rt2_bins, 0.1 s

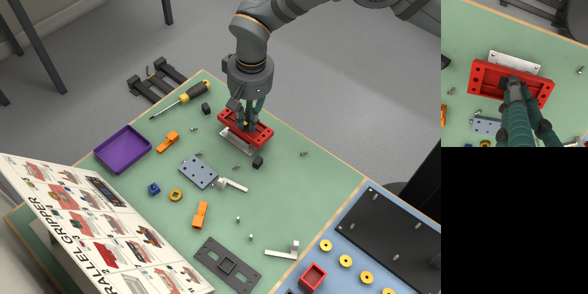R 379 -506 61, 2 0 -100, -87 49 -2, 19. Base. Camera 840 -129 809, -40 -41 -82, -69 73 -3

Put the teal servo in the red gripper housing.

0 128 128 136 128 128 128 217 128 128 128
